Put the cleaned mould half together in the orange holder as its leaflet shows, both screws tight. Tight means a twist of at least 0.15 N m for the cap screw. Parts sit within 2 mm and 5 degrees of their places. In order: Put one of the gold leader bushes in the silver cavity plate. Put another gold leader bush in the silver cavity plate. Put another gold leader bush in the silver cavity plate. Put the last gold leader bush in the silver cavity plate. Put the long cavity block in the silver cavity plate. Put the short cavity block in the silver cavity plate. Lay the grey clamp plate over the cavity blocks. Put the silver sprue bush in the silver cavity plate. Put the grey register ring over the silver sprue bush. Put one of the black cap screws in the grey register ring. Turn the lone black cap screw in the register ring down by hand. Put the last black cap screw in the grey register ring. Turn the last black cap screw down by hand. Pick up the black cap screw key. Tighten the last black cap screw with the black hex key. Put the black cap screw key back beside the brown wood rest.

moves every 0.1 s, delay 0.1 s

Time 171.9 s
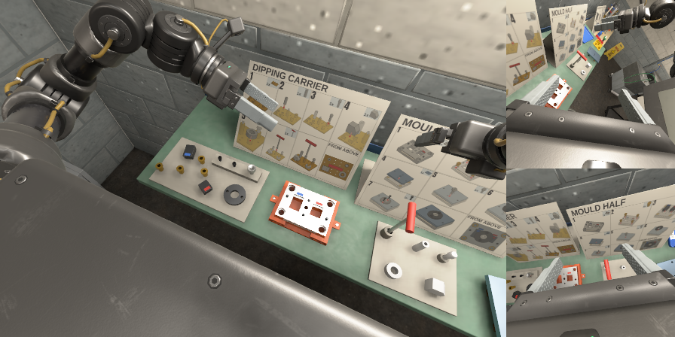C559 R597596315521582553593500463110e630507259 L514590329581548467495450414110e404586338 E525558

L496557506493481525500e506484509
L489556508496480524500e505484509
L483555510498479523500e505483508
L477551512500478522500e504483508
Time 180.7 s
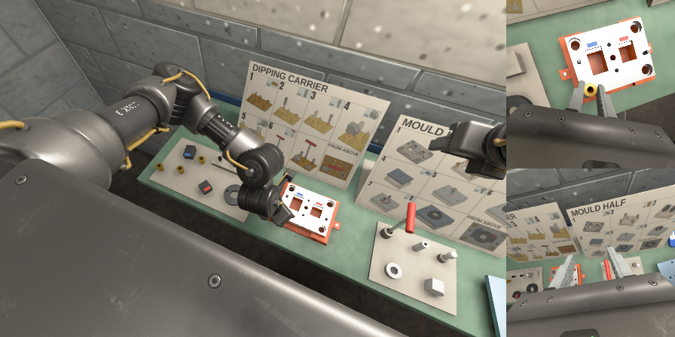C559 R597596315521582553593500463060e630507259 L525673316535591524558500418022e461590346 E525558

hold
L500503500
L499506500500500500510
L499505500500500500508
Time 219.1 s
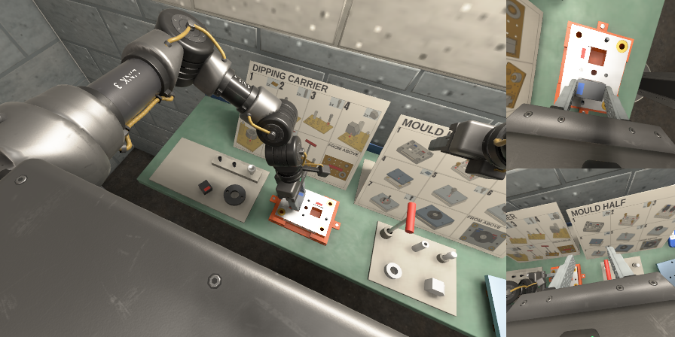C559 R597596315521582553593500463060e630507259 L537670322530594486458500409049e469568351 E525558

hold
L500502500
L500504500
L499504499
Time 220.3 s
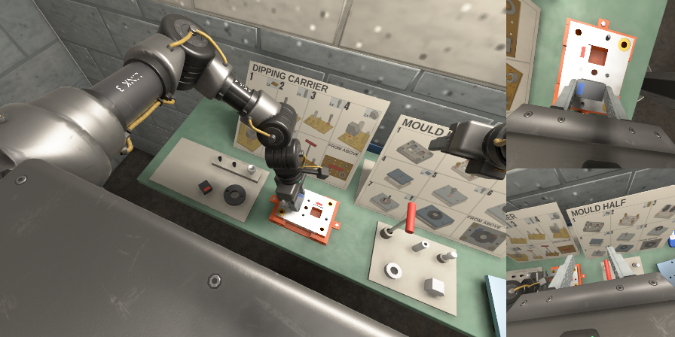C559 R597596315521582553593500463060e630507259 L537672322530594486457500409049e470570351 E525558

L500507499500500500506
hold
hold
hold
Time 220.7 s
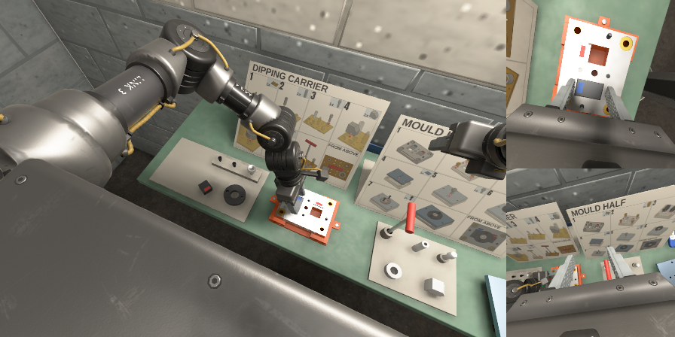C559 R597596315521582553593500463060e630507259 L537675322530594486457500410055e470572350 E525558

hold
hold
hold
L497493501500499500500
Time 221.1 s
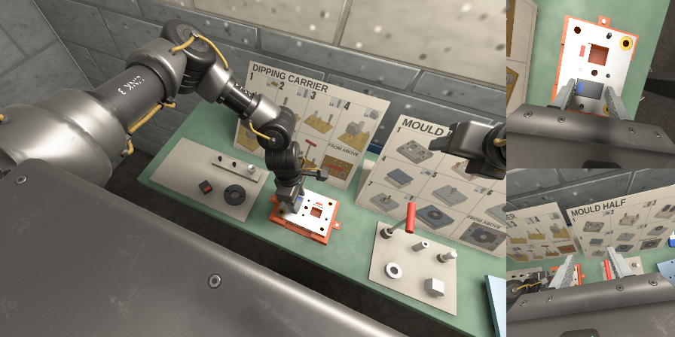C559 R597596315521582553593500463060e630507259 L537675322530594486458500409055e470572350 E525558

L493486502500497501500
L487482503500494502500
L480483504500491503500
L470484507500487504500
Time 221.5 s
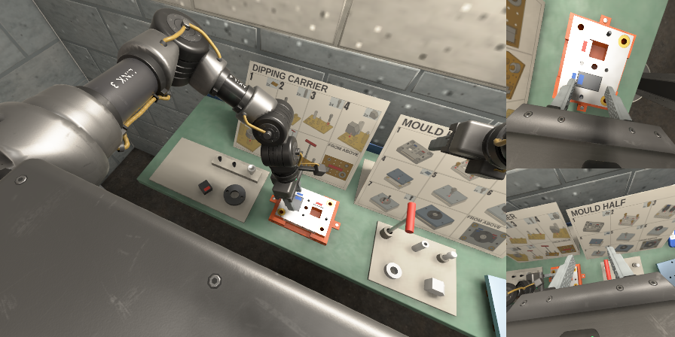C559 R597596315521582553593500463060e630507259 L533669323529595488463499407055e467568352 E525558

L462487509499484505503
L457493510499481506500e470489506
L453497511499479506504e469491504
L451499511499479507500
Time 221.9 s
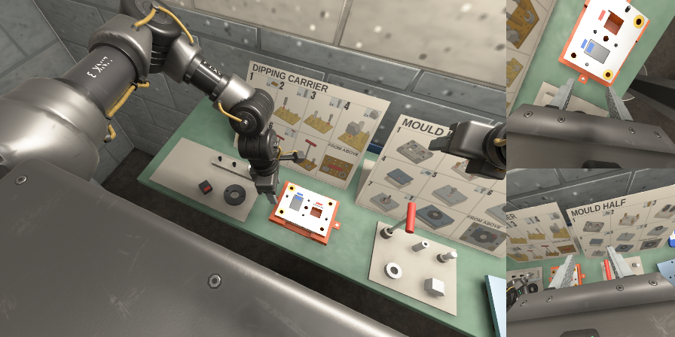C559 R597596315521582553593500463060e631507259 L517664327524597494488497401059e456563355 E525558

L450500511499479507500
L450501511499479507500
L450501511499478507503
L451501510499478507500
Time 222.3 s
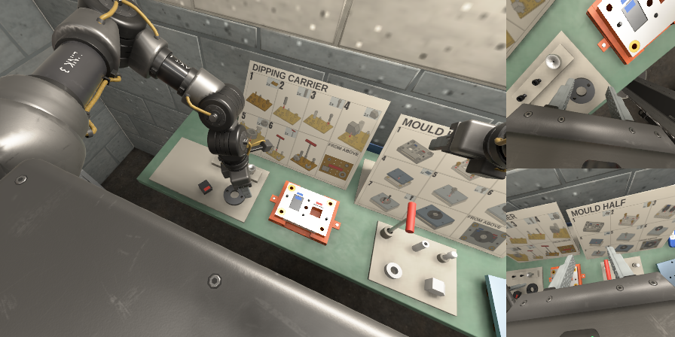C559 R597595315521582553593500463060e630507259 L495664332516599499520495402062e440561355 E525558

L451501510500479507500e461503494
L455503509500481506500e465503493
L459506508499483506500e473502493
L468509507499486505500
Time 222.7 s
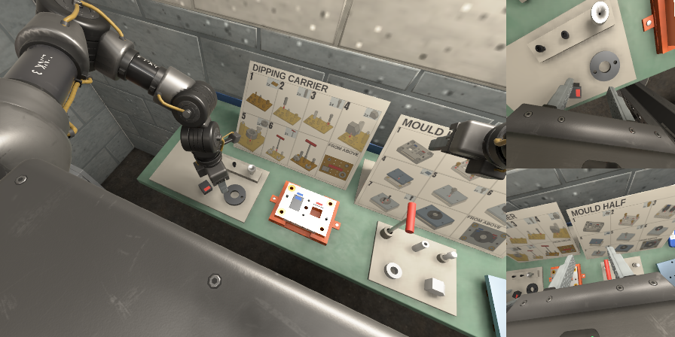C559 R597596315521582553593500463060e631507259 L476665336507600501549498413062e425561353 E525558

L475510505500489504500
L484510503500493503500
L491509502500496502500
L497507501
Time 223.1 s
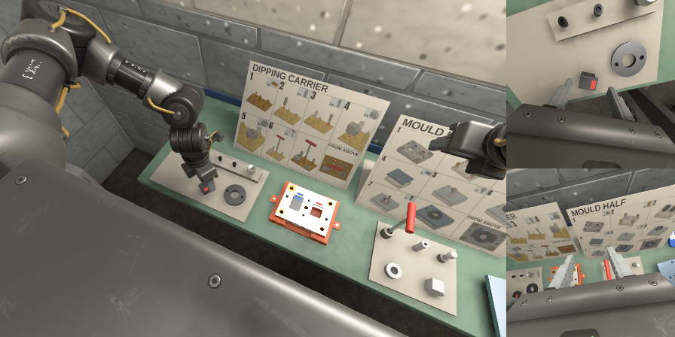C559 R597596315521582553593500463060e631507259 L466670338501600501561500421062e418563351 E525558

L499504500500500500500
hold
hold
hold
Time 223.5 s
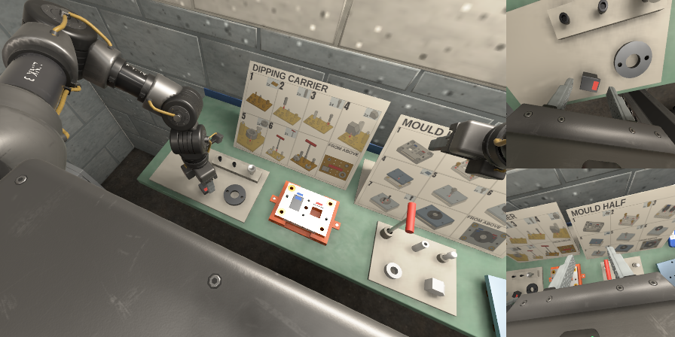C559 R597596315521582553593500463060e630507259 L466671338501600501561500421062e417564351 E525558

L501509500500500500489
L501517501500501500483
L500519501
L500514500
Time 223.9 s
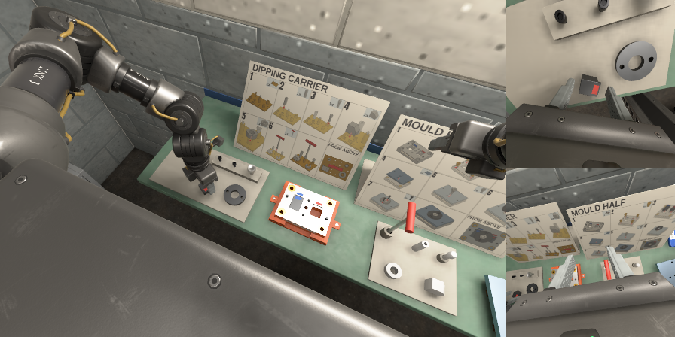C559 R597596315521582553593500463060e630507259 L466676338501600501561500420051e418567351 E525558

L500508499
hold
hold
L500500500500500499479
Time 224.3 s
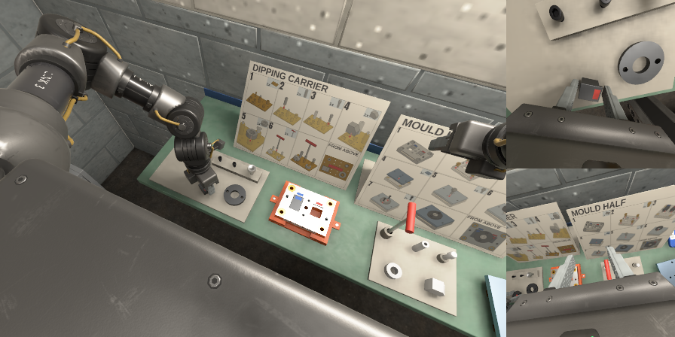C559 R597596315521582553593500463060e630507259 L466679338501600501560500420045e419570350 E525558

L500500500
hold
hold
hold
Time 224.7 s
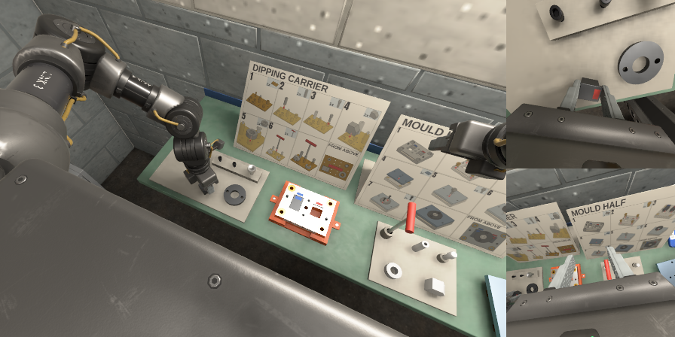C559 R597596315521582553593500463060e630507259 L466679338502600501561500420037e418570350 E525558

hold
hold
hold
L501491499
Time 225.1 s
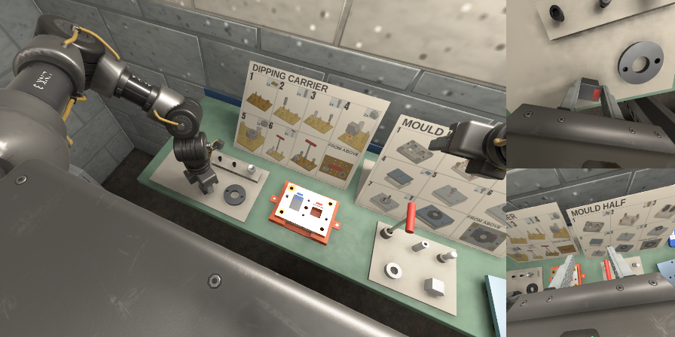C559 R597596315521582553593500463060e630507259 L466679338502600501560500420037e418570350 E525558

L502482499500499500500
L506475499500495500500
L511472497500492501500
L519472495500487501500
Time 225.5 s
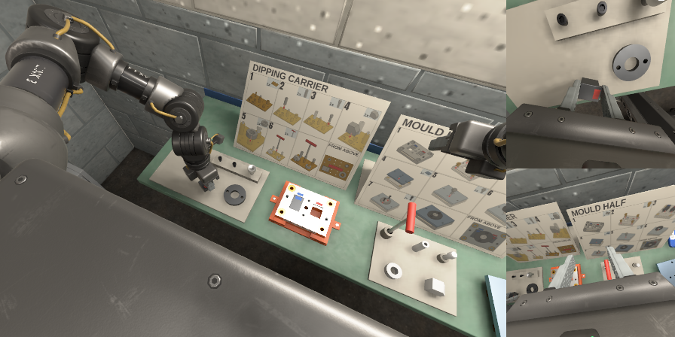C559 R597596315521582553593500463060e631507259 L467671338502600501564499423037e418566350 E525558

L527474493500482500500
L535481491500476500500
L541487490500471500500
L545494488500468500500
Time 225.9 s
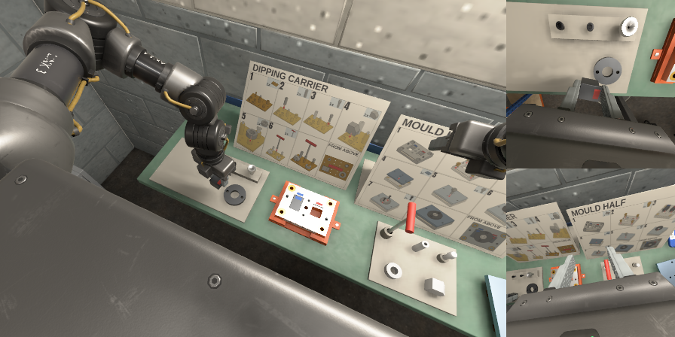C559 R597596315521582553593500463060e631507259 L480662335501600502584500445037e428561354 E525558

L547498487500467500500
L548499487500467500500
L547499488500467500500
L547499488500467500500e551503494
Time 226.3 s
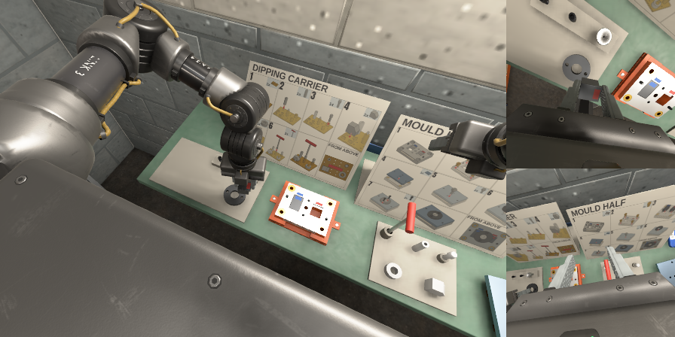C559 R597596315521582553593500463060e630507259 L500661330500600502600500490037e450563355 E525558

L547499487500467500500
L547499487500467500500
L546500487500466500500e547497487
L546499488500467500500e548495484
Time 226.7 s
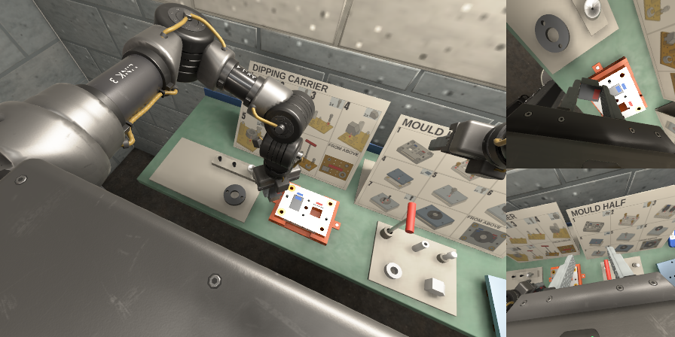C559 R597596315521582553593500463060e630507259 L519661324499600502592500538037e471566351 E525558

L547499488501467499500e543502482
L544501488500469499500e537509481
L538504489500472500500e534505481
L532507492500477500500e530501482
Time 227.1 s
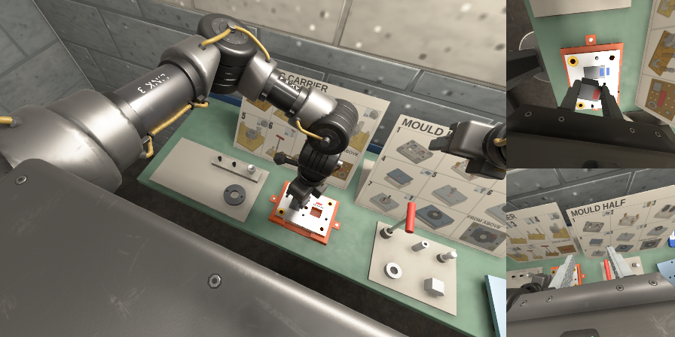C559 R597596315521582553593500463060e630507259 L538661320498600501565500576037e489566344 E525558

L526511493500482499500e524504484
L518513496500487499500
L510514497500492500500
L504512499
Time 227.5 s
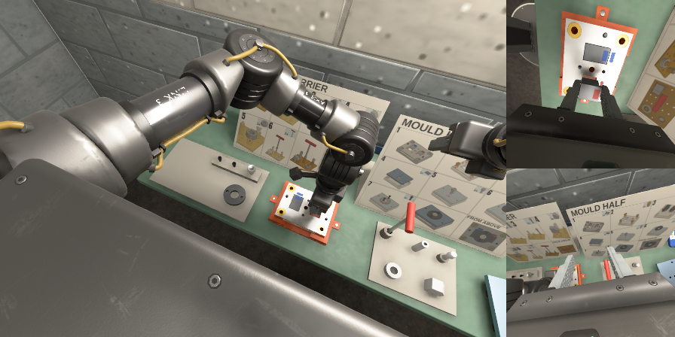C559 R597596315521582553593500463060e630507259 L548667317498600501544500590037e500569337 E525558

L501510499501499499500
L500507499
L500503500500500500500
hold
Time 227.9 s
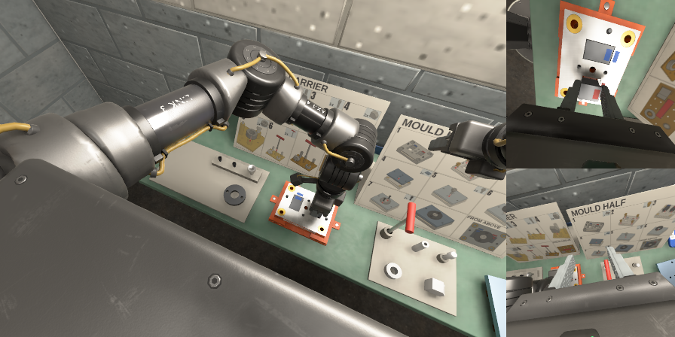C559 R597596315521582553593500463060e630507259 L549671317498600502543499590037e501572335 E525558

hold
hold
hold
hold
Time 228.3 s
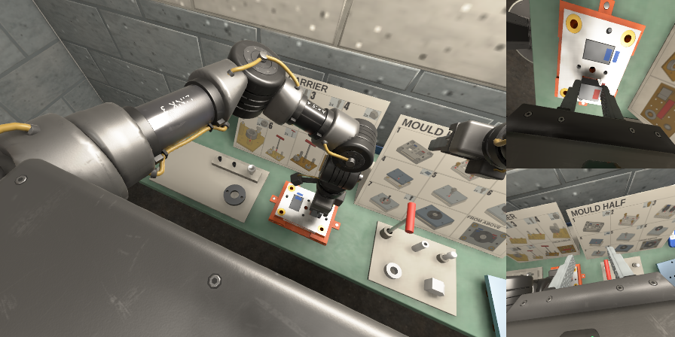C559 R597596315521582553593500463060e630507259 L549671317498600501543500590037e501573335 E525558

L500502500
L500504500
L500505500
L500504500
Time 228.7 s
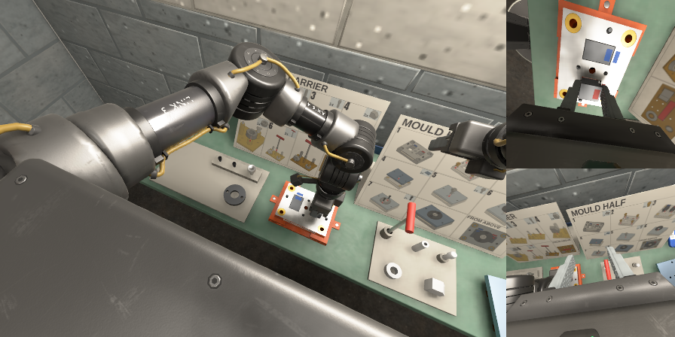C559 R597596315521582553593500463060e630507259 L549672317498600501543500590037e501573335 E525558

hold
hold
hold
L500504500
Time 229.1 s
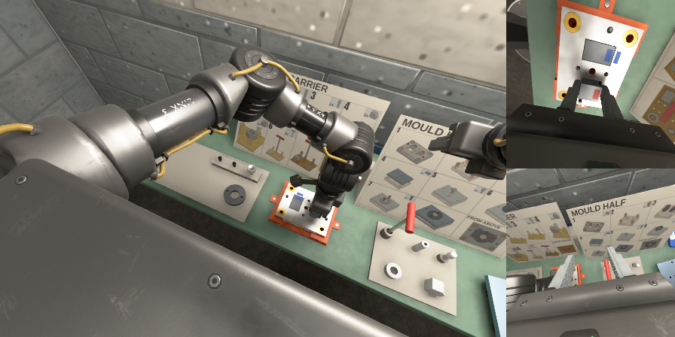C559 R597596315521582553593500463060e630507259 L549673317498600501543500590037e501574334 E525558

L500509500500499500510
L500507500500499500506
L500502500
hold
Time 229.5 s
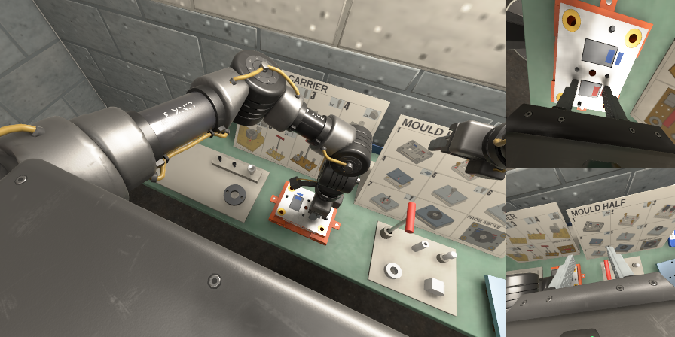C559 R597596315521582553593500463060e630507259 L549676317498600501542500591047e501576334 E525558

hold
hold
hold
hold
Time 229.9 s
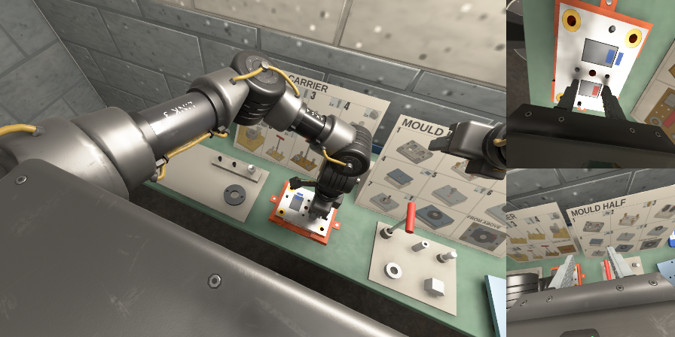C559 R597596315521582553593500463060e630507259 L549676317498600501542500591043e501576334 E525558

L500491500
L500481500
L500470500
L499463500
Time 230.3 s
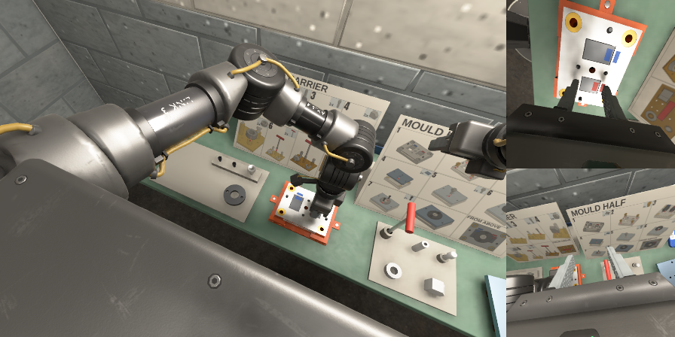C559 R597596315521582553593500463060e630507259 L549670317498600501542500591043e501574335 E525558

L500455500e500461508
L500449500500501500500e500450507
Re500501500 L499447501e501446504
L499448501500502501500e499448502
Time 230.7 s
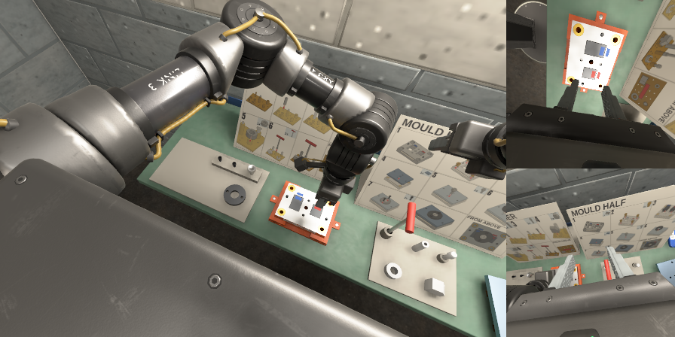C559 R597596315521582553593500463060e630507259 L549651317499600502543499590043e501558338 E525558

L498452505502506501500e499451498
L497459509503510501495e498451495
L495468514504515502500e498459494
L495475518506520502489
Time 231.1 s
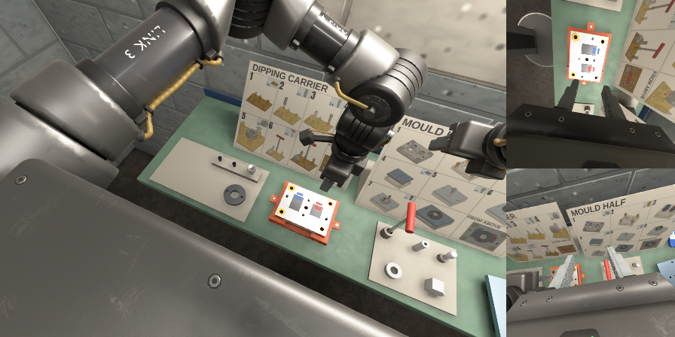C559 R597596315521582553593500463060e631507259 L548631320498600505552496585039e500536338 E525558

L494484522508525502500
R499500501 L493490525509528502494
R493499505 L492494526509529502500
R486498510 L493496527509530502495
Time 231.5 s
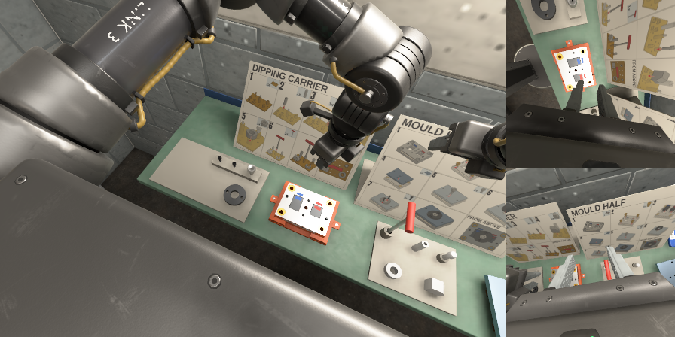C559 R597596315521582553593500463060e630508259 L546625329500598517580490559026e498527337 E525558

R478497516500501500500 L493498527510529502500e492489501
R473498520500501500493 L493498527510529502495e490489502
R469503523499503500500 L493497526510530502500e486491505
R469511524499505501478 L493498526509530502494e483493507
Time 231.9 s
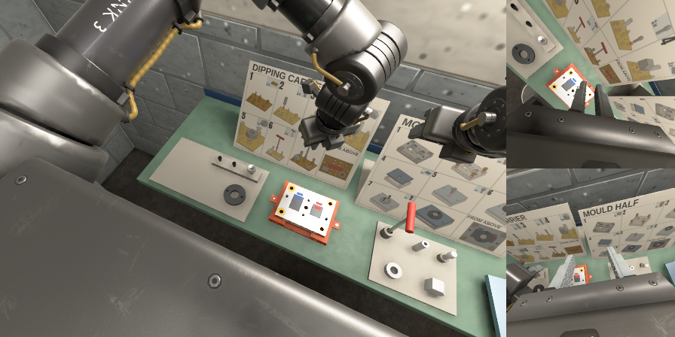C559 R587595322522582553593500462056e622506267 L543624341507595530598487518016e494522338 E525558

R471520522498507501500 L494498526509530502500e480494509
R477528517498509502480 L494497526510530502500
R485535511498511502500 L495498525510529502500
R491538506498512502484 L496498523509527502490e469509517
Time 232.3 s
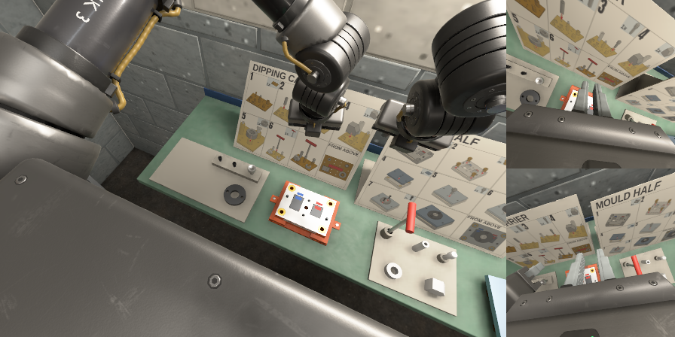C559 R577605330526584548587500451019e607510281 L541623351519591537596491473010e486519341 E525558

R496535502498511501500 L496498519508524502500
R499530500498509501494e486521514 L496498516506521502500
R500522499498507501500 L497498512505515501500e478505509
R501515498499505501500 L498498508504510500500e484507507
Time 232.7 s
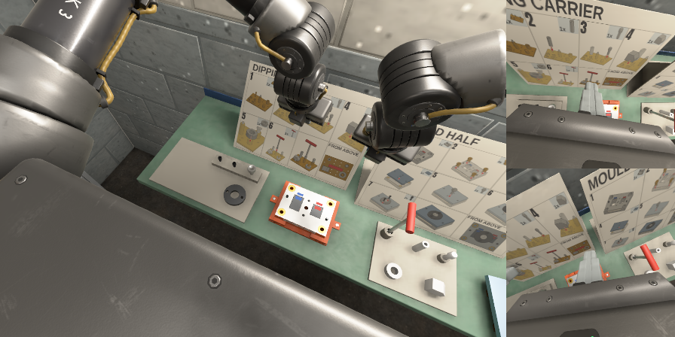C559 R575619331531586540579500439000e599521290 L539622359529588538582498442000e475522347 E525558

R500508498 L499500503502506500500e491505504
R500503499 L500500501
L501500500500501500500
hold
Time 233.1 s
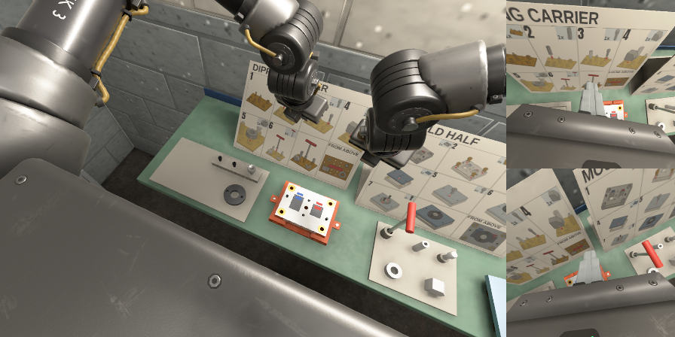C559 R575622331532586539577500436000e598524291 L538622361532587539577500436000e470523349 E525558

R500500500
hold
hold
B500500495
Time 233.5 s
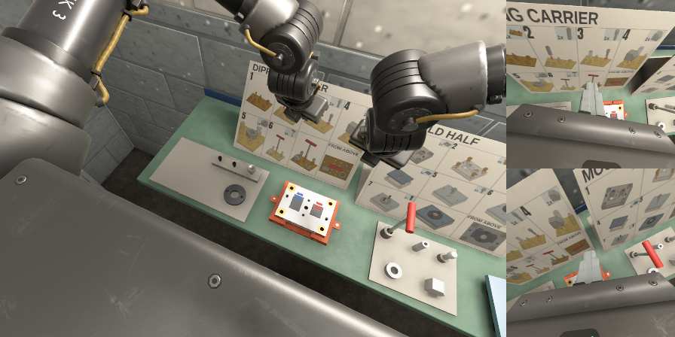C559 R575622331532586539577500436000e598524291 L538622361532587538577500436000e470523349 E525558

B500500487
B500500476
R502500499 L502499499 B500500467
B500500458
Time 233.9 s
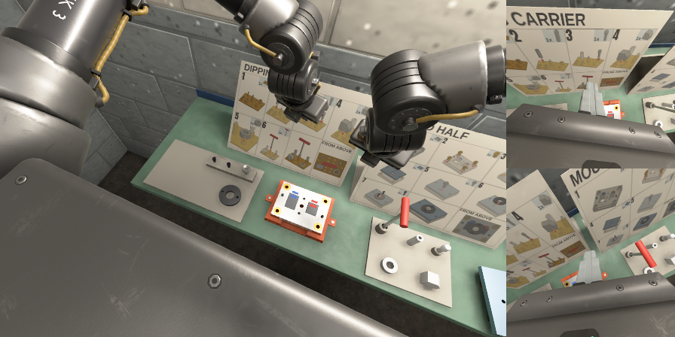C559 R575622331532586539577500436000e597524292 L539622361532587538577500436000e469523348 E525558

B500500450
R501500499 L501500499 B500500442
R501500499500501500500 L501500499 B500500435
B500500431
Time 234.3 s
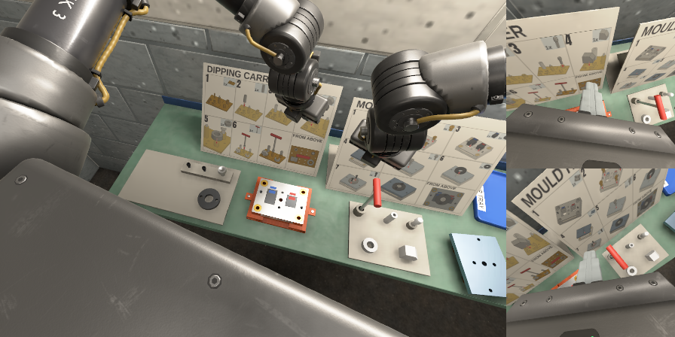C559 R575622331532586539577500436000e596524294 L539622361532587538577500436000e467523348 E525558

B500500426
B500500421
B500500419
R501499498 L501499499 B500500418
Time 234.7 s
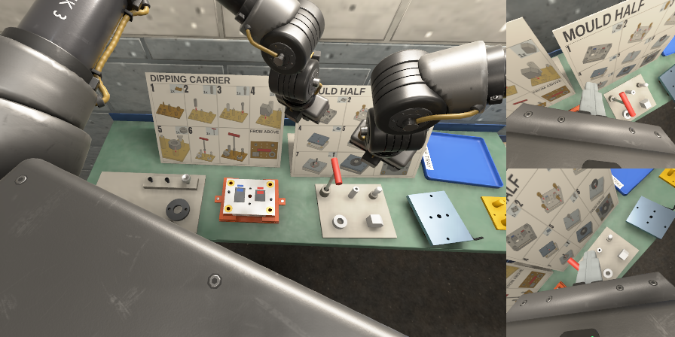C559 R575622331532587538577500436000e596524294 L539622361532587538577500436000e466523348 E525558

B500500418
B500500420
B500500421
R499500500 B500500425
